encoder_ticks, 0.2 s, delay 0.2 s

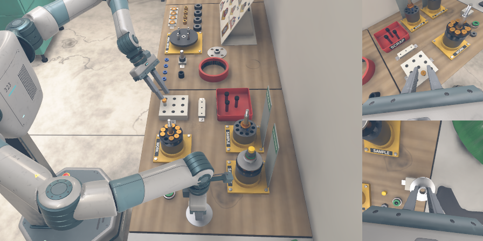R joints 93 35 -103 64 -83 81 -152, 753 -333 101, 0 0 -100, 0 -100 0, 29. L joints 96 57 -111 129 -128 52 57, 589 205 104, 50 -29 -82, -50 -86 0, 30. Torso joints 729. Base. Camera 783 -798 1094, -8 65 -76, 100 5 -6
3110,2449,881,2777,1105,2975,318,29,3137,2693,782,3521,588,2642,2694,30,729,0,0,2048

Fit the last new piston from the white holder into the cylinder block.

3111,2449,881,2777,1105,2976,319,0,3102,2688,782,3508,552,2632,2703,30,729,0,0,2048
